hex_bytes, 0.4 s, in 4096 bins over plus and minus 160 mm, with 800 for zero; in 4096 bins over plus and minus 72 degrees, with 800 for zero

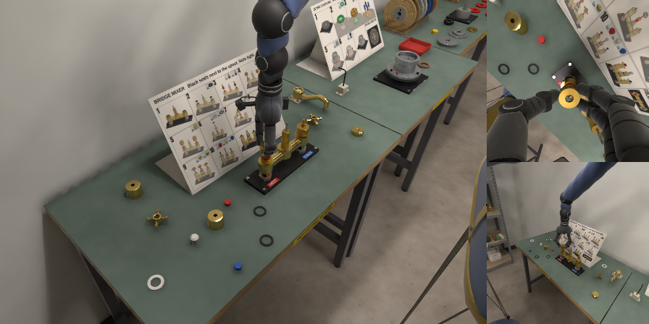R 62 698 809, -1 100 -1, -7 1 100, 27, tips 0 -25 176, 15 24 177, -15 25 178. Camera 844, 0 69 73, 100 0 0

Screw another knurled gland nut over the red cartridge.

7F8822864800800800EA7800800800800800800800800800
